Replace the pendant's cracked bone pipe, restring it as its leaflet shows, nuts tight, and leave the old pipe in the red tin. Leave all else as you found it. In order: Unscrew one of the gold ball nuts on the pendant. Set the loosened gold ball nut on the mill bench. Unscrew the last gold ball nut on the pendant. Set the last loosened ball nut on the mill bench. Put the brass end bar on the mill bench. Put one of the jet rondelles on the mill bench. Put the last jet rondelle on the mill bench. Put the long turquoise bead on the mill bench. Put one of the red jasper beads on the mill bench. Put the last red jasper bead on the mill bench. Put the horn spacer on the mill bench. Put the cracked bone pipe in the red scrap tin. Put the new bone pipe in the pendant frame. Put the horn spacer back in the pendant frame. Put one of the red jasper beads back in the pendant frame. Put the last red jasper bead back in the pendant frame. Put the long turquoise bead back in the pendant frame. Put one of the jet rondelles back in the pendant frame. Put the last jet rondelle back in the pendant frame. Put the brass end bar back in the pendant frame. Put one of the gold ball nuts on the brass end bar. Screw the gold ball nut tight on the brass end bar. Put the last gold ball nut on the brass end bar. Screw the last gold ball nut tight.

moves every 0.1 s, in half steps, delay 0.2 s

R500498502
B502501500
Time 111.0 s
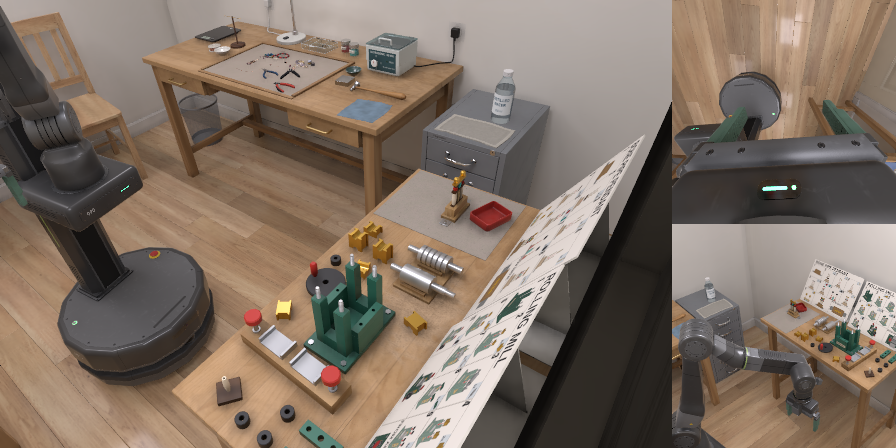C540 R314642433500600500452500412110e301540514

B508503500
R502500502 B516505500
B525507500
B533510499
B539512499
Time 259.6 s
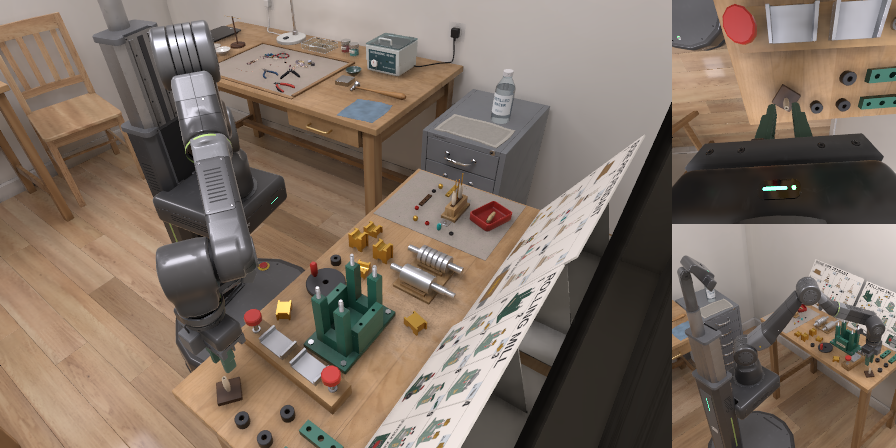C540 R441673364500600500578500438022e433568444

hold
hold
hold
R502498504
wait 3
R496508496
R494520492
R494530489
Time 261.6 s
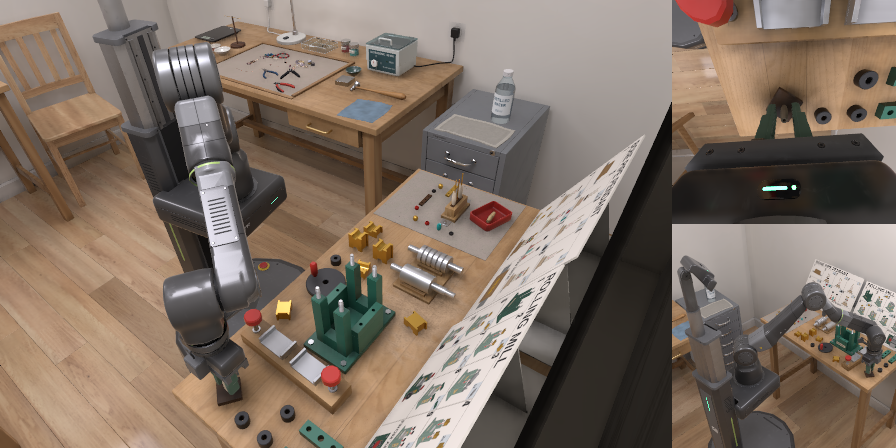C540 R440686361500600500578500438022e434575437

hold
R500498503500500500478
hold
hold
hold
hold
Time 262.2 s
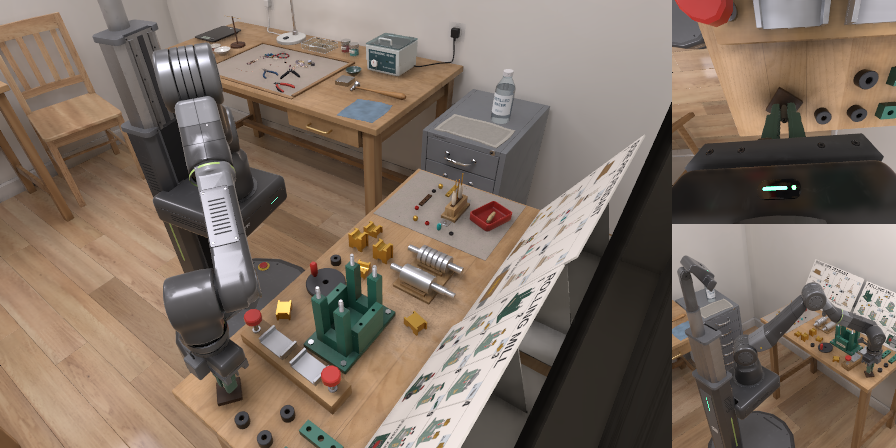C540 R440686361500600500578500438009e434575437

R499494501
R499486501
R499478501
R500472503
R503456505
R505436510
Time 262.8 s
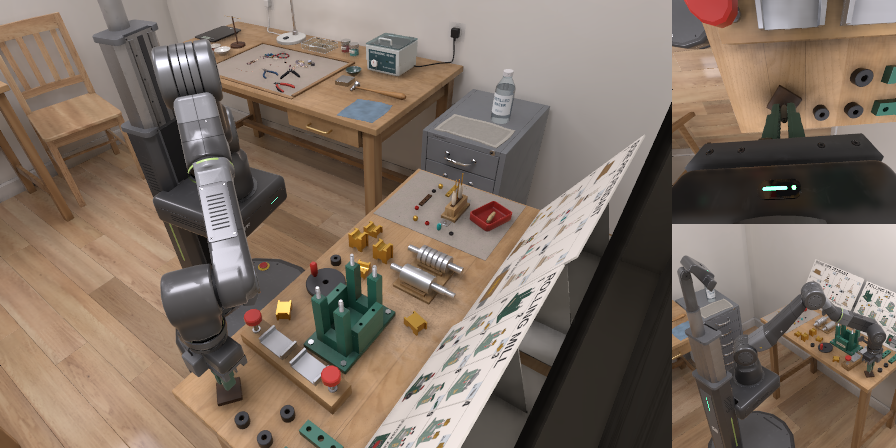C540 R440683361500600500578500438009e434574438

R515418519
R527408530
R539408540
R547414547
R554422553
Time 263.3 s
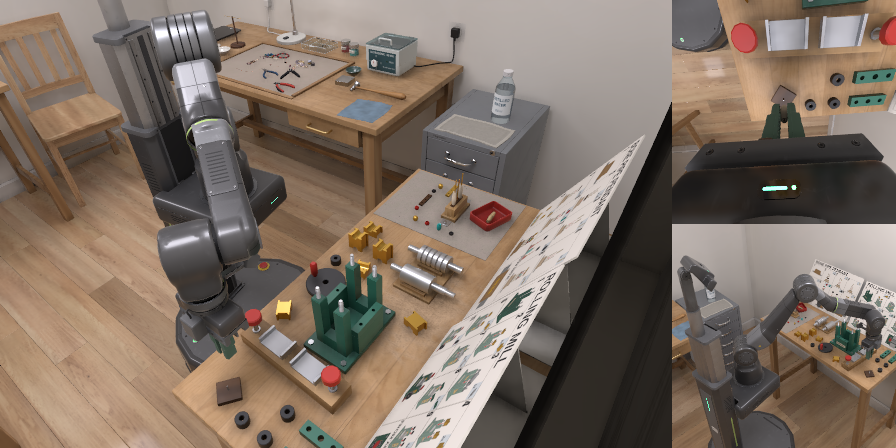C540 R446661367500600500578500438009e434562450

R557430559
R562438563
R565442566
R566448567
R568452571
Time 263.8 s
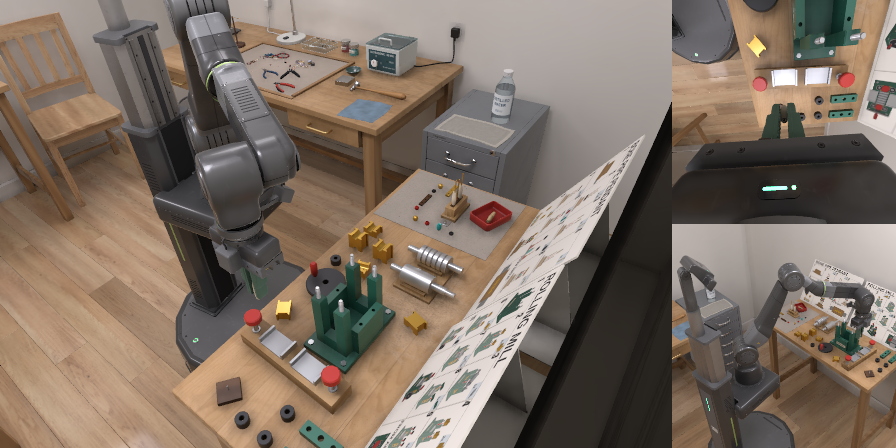C540 R460644381500600500578500438009e437554463

R571456571
R572460572
R572466572
R571468574
R572472575
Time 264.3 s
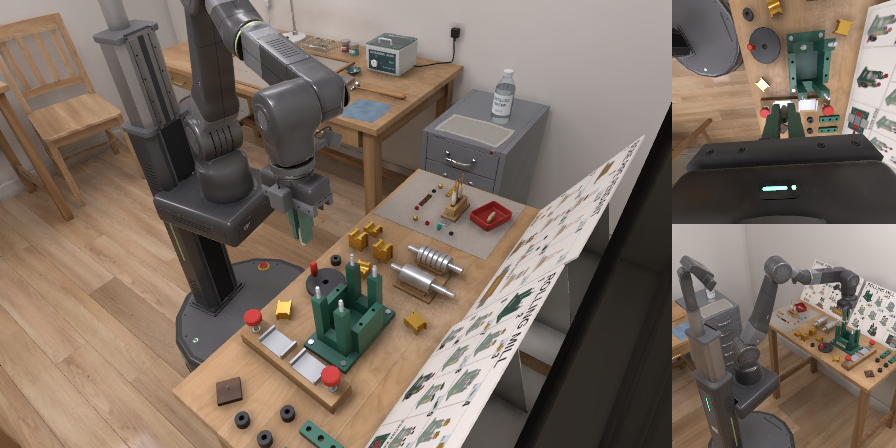C540 R482631402500600500578500438009e440546480

R575474575
R575480575
R574482576
R574484576
R575488575
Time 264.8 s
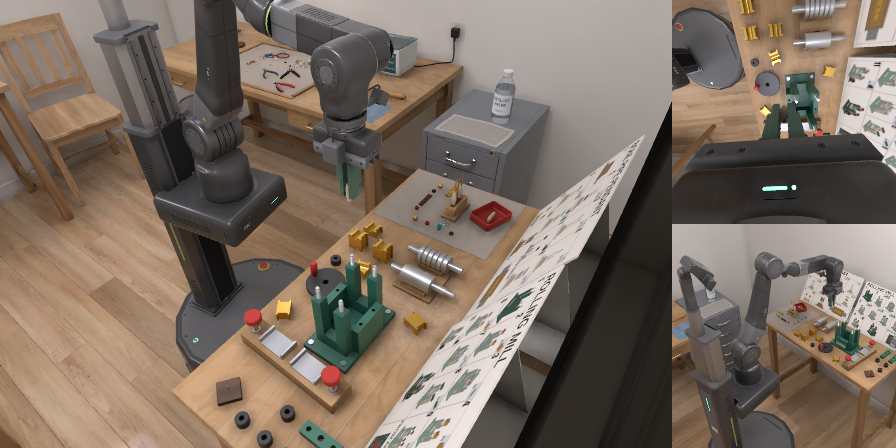C540 R501626420500600500578500438009e443545489

R575492575
R575496575
R575500575
R574504576
R574508576
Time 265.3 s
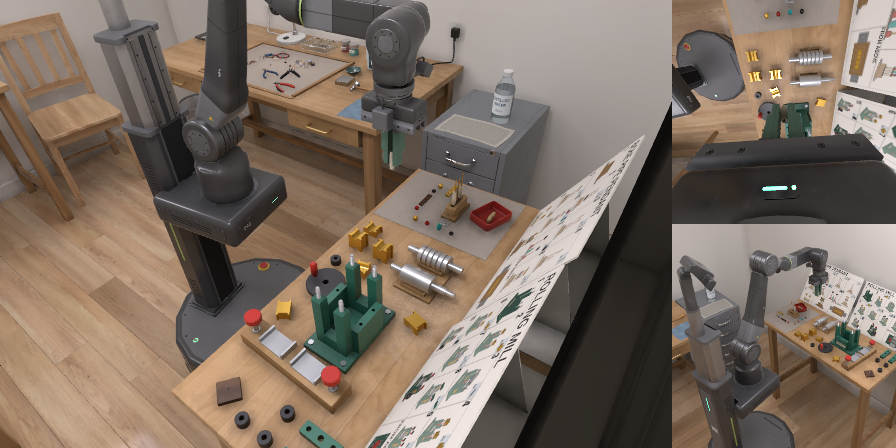C540 R522623440500600500578500438009e450545496

R575512575
R574520574
R572526572
R569534570
R566542567
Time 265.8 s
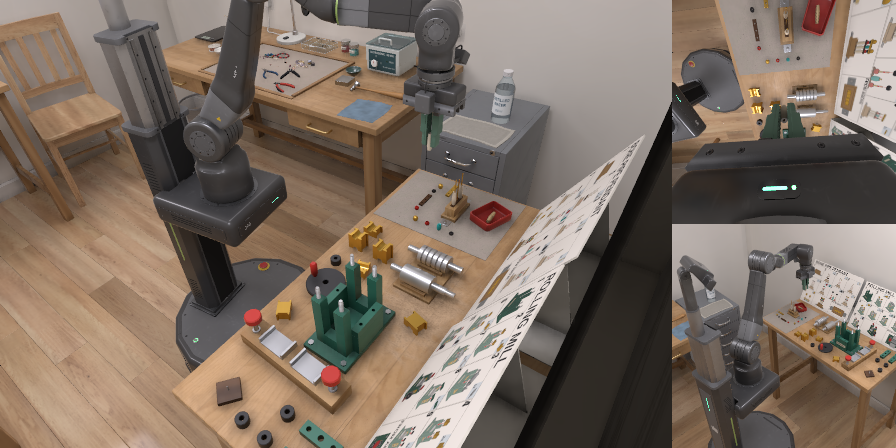C540 R545628463500600500578500438009e464550503

R562554563
R557566556
R545578545
R532582534
R517574520
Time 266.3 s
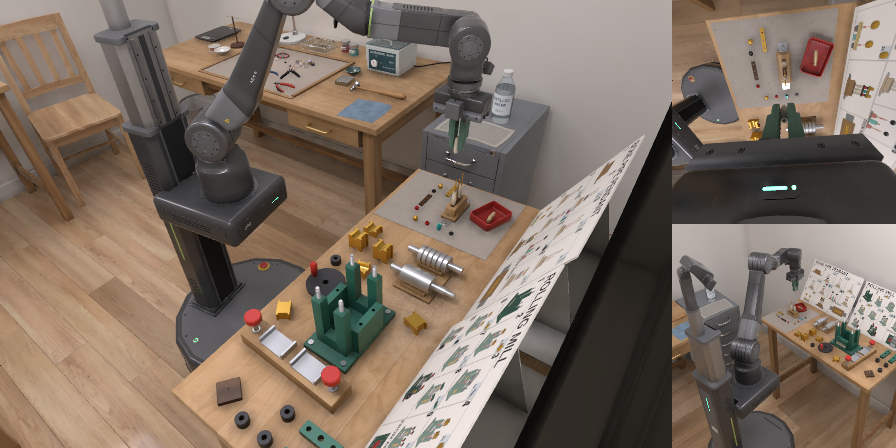C540 R561643478500600500578500438009e475557507

R506562508
R500542503
R497524500
R497514500
R497508497
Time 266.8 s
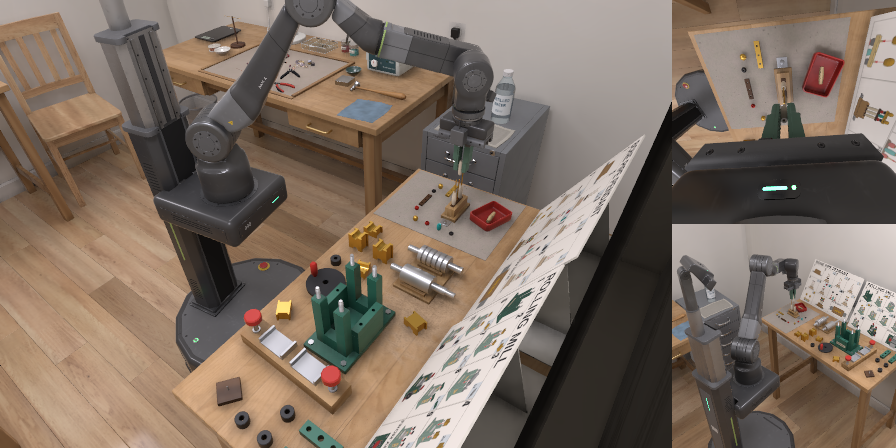C540 R565660482500600500578500438009e484564508

hold
hold
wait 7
R496500499
hold
hold
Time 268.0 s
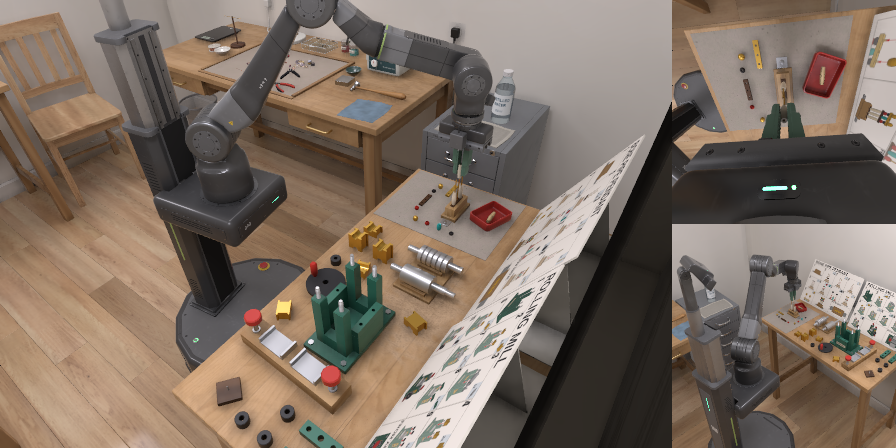C540 R565662482500600500578500438009e484565508

R499498499
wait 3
R499500501
R499504501
R499506501
R497508500
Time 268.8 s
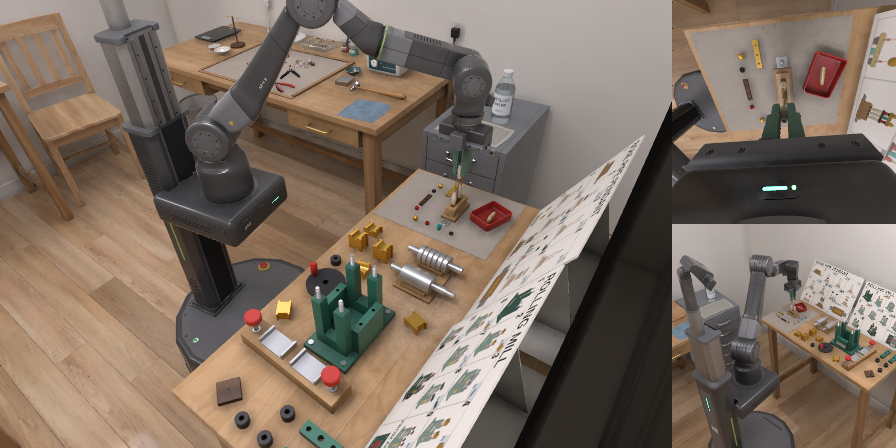C540 R565662482500600500578500438009e484565508

R497508500
hold
R499500499
hold
hold
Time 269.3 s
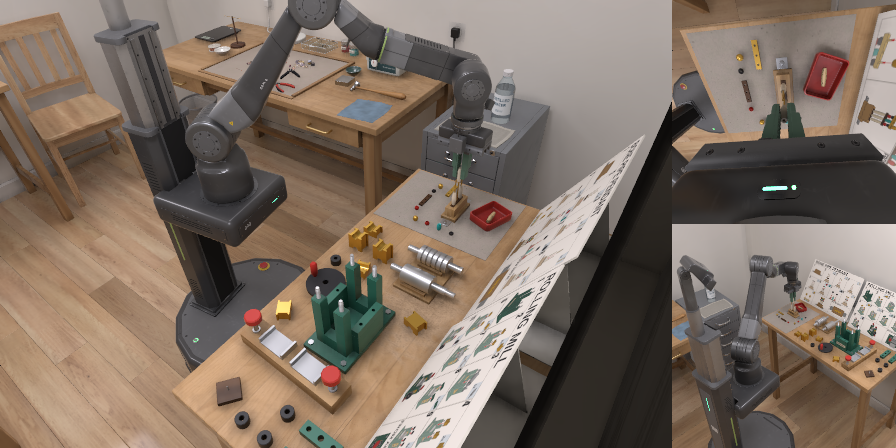C540 R565664482500600500578500438009e485565508

R497514500
R497528500
R497534500
R497532500
R497532500
R499532499
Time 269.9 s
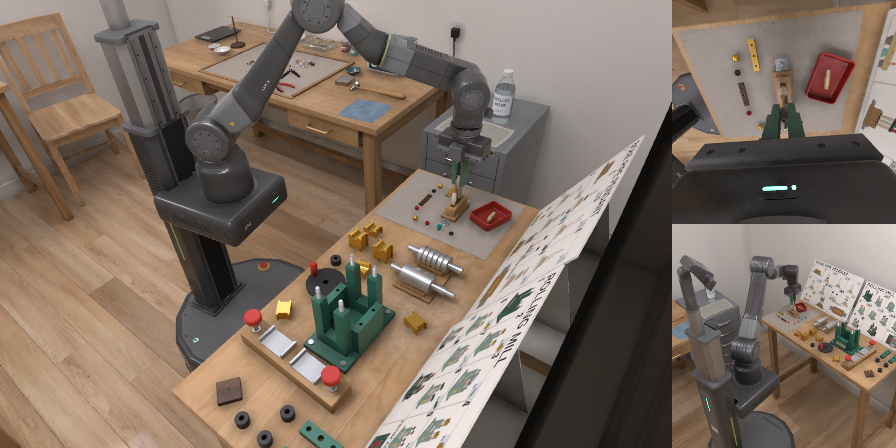C540 R565670482500600500578500438009e487567508

R499528499
R496522499
R496512499
R497508500
hold
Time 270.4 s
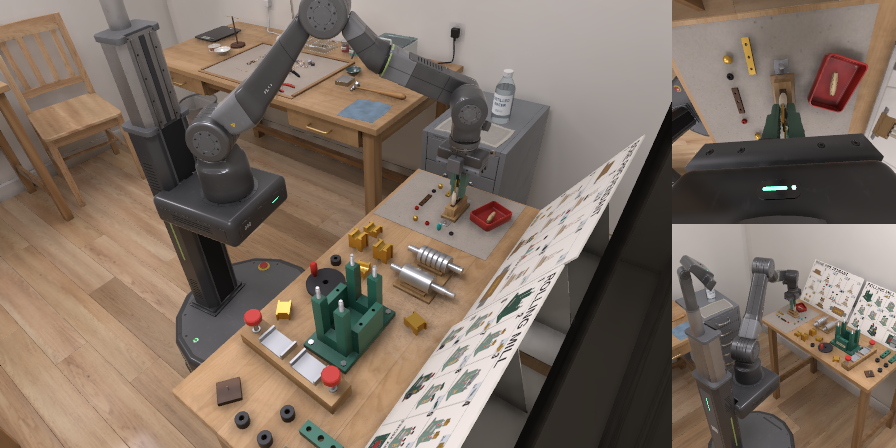C540 R565678482500600500578500438009e490570507

hold
hold
R499498499500500500513
hold
hold
hold
